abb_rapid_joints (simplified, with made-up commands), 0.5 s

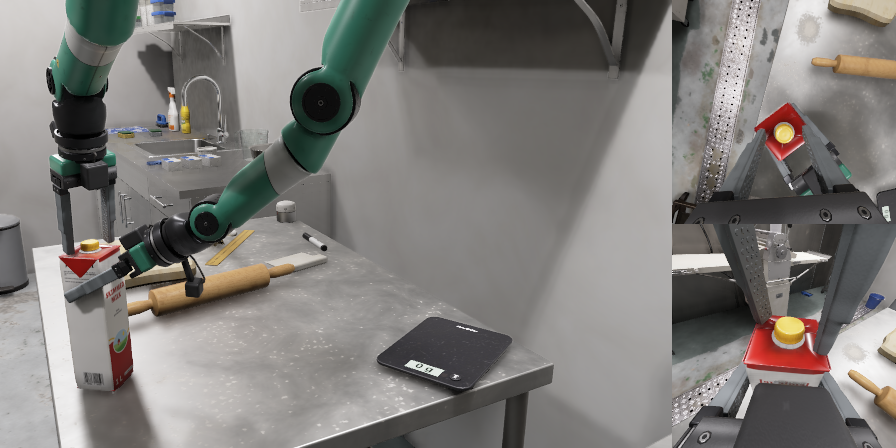R joints -19 18 35 1 9 -1, 478 -40 165, 83 28 -48, 32 -95 0, 67. L joints -27 62 1 0 -51 -167, 466 -42 240, 18 -10 -98, -25 -97 5, 53. Torso joints 594. Base. Camera -262 561 510, 44 -86 -27, -89 -45 0
T_ROB_R: MoveAbsJ [-18.5,17.8,34.6,0.7,8.8,-0.7], v10, fine, tool0;
T_ROB_R: g_MoveTo 67.1;
T_ROB_L: MoveAbsJ [-27.3,61.6,1.2,0.3,-51.1,-167.0], v10, fine, tool0;
T_ROB_L: g_MoveTo 52.6;
Set_torso [594.2];
Set_base [0.0,0.0,0.0];

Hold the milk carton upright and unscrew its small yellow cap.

T_ROB_R: MoveAbsJ [-18.5,17.8,34.4,0.9,9.2,-0.7], v10, fine, tool0;
T_ROB_R: g_MoveTo 63.1;
T_ROB_L: MoveAbsJ [-27.5,60.6,3.4,0.0,-52.6,-167.2], v20, fine, tool0;
Set_base [-0.1,-0.2,0.0];
